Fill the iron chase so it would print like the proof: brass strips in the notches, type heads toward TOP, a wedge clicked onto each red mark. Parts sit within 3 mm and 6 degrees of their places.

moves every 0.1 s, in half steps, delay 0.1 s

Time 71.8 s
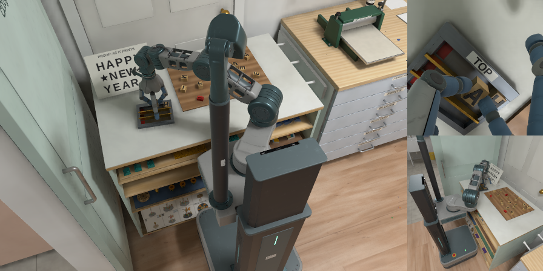C552 R424787534500600500599500517018t500481656i597500655m500518657r402500656e488710505

R502516501
R501510498
R500508496
R500508496
R501510498
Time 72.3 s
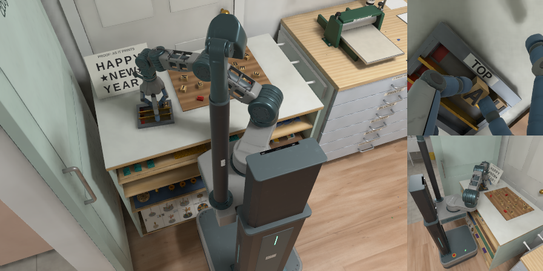C552 R424791534500600500599500516018t500481656i597500655m500518657r402500656e488711505

R502512501
R501514503
R500510500
R498506499
R500504500
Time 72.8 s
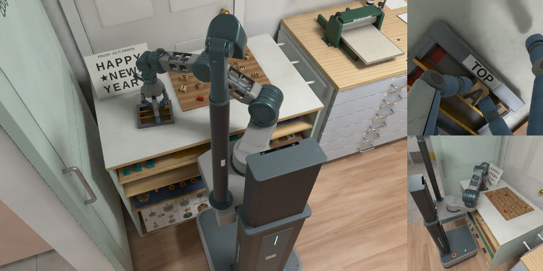C552 R424793534500600500599500516018t500481656i597500655m500518657r402500656e488712505

hold
hold
R497498501504498493500t500507497m500489495
R493494501504498484500t500501500m500501500
R490490502507500472500t500498500m500502500
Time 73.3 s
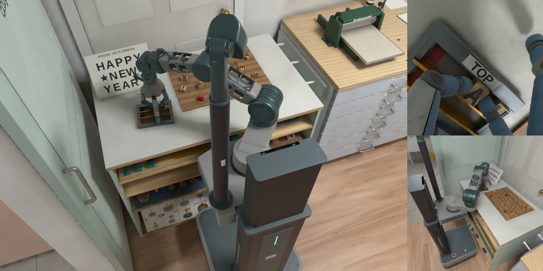C552 R424793534504600500599496517019t500481657i597500655m500519657r402500656e484713505

R491486500507500463500t500496500m500503500
R502488496506500465500
R515494496507500472500i502500499m500502500r498500499
R530496502506500483500i514500493m500502500r486500492
R532498503i518500490m500502500r485500491
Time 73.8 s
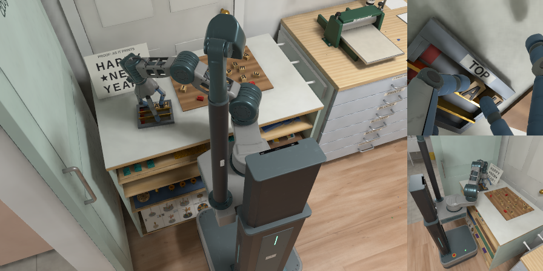C552 R426791534529596504594471516027t500477657i598500655m500523657r401500656e465708500

R525500504t500499501i519500488r485500491
R515500501i514500490r486500490
R506500501i510500492r489500491
hold
R497492501i502500498
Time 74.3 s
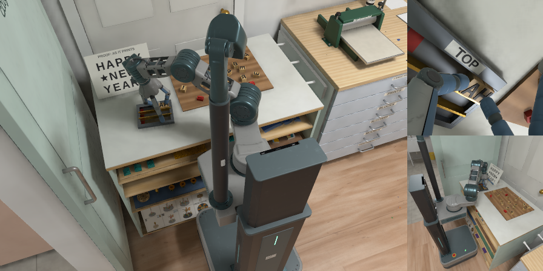C552 R430791535530595506594469516030t500475658i622500640m500524657r379500641e468707501

R489482499498498499500
R500476504496490504500r499500499
R523474516493480510500i501500499r499500499
R562468541487460516500r499500499
R590464557482438522500r499500499
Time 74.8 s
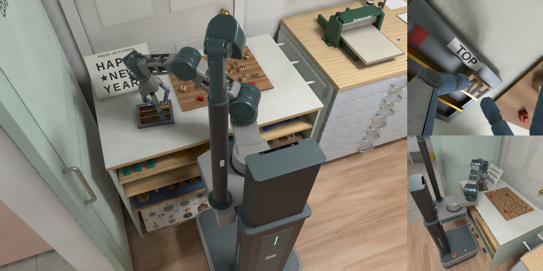C552 R432785537526597505593474527030t500476658i623500639m500524657r377500639e477702503

R607472568480422526500r499500499
R616482572482414527500
R617492575486412522500e630480526
R617498575491412518500e611494525
R618500573495412511500
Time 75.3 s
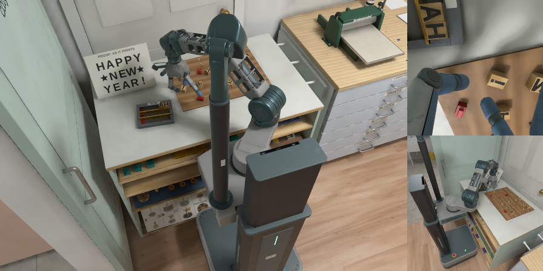C552 R460781556503600501552497585030t500476658i623500639m500524657r376500639e513695510

R617500575498414504500
R614500576500414500500
R614500576500412500500
R615502574501412498500
R610504571501414498500e547526531
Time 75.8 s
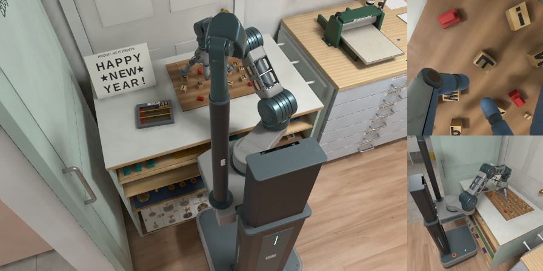C552 R491781575499600500474500597030t500476658i623500639m500524657r376500638e529696517

R596510562501424498500e541530530
R581518552500438500500e532524530
R555520537501456498500e518518522
R533516523501472498500
R517508511503486499500
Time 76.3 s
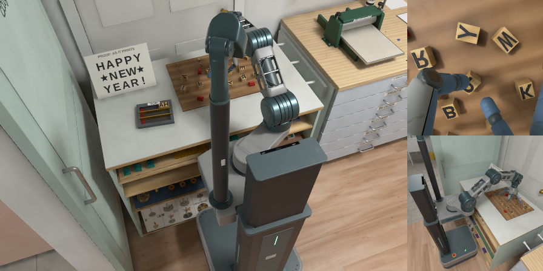C552 R512784589500600499426500567030t500476658i623500639m500524657r376500638e536702524

hold
hold
hold
hold
R497512496
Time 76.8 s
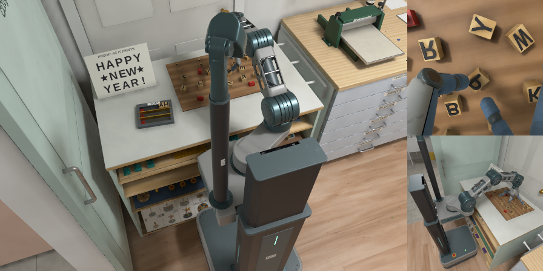C552 R513785590500600500424500565030t500476658i623500639m500524657r376500638e537702524

R494524495498502499500
R494530495
R496530498
R499522497
R501512498
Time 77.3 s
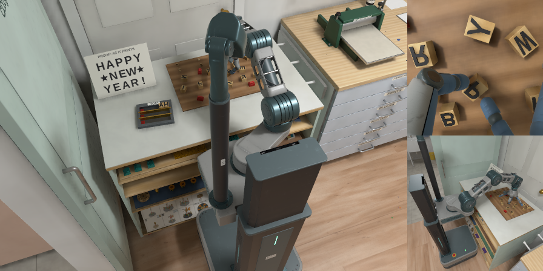C552 R513791589500600499424501565030t500476658i623500639m500524657r376500638e536704525

R500506500
hold
hold
hold
Rt500506500m500495500
hold
